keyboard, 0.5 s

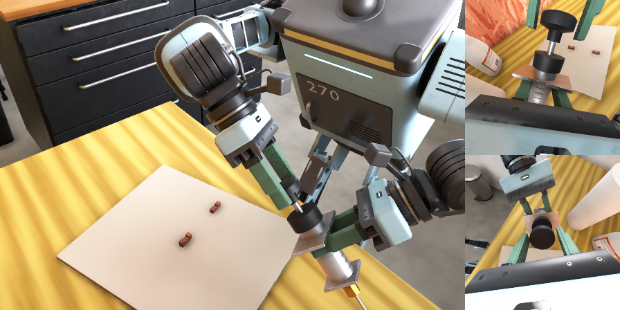R 73 412 423, 55 71 -43, -30 -31 -90, 55. L 123 478 384, -82 58 -4, 22 37 90, 38. Base. Camera 648, 0 63 77, 100 1 0

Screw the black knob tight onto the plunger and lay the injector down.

R> a1 k35 q46 j28 L> x9
